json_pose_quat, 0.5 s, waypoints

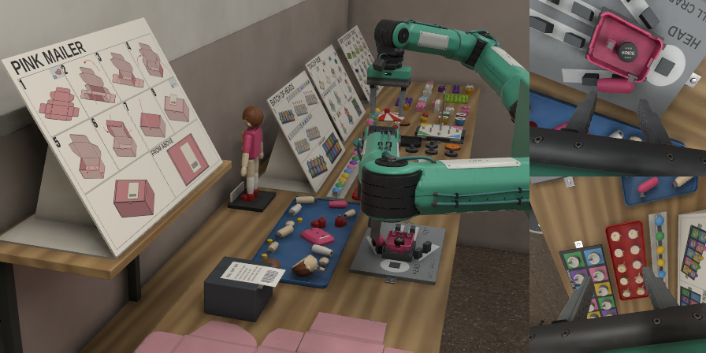R 436 -386 254, -1 0 -100, 98 -18 -1, 64. L 466 -9 73, 2 1 -100, -7 100 1, 54. Base. Camera 538 1589 773, 11 -93 -34, -99 -12 1
{"right": {"position": [0.436, -0.386, 0.254], "rotation": [0.001, -0.768, -0.641, 0.004], "gripper": 0.064}, "left": {"position": [0.466, -0.009, 0.073], "rotation": [0.008, -0.034, 0.999, 0.007], "gripper": 0.054}, "base": [0.000, 0.000, 0.000]}

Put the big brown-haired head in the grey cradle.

{"left": {"position": [0.510, 0.026, 0.079], "rotation": [0.003, 0.425, 0.903, 0.056], "gripper": 0.067}}
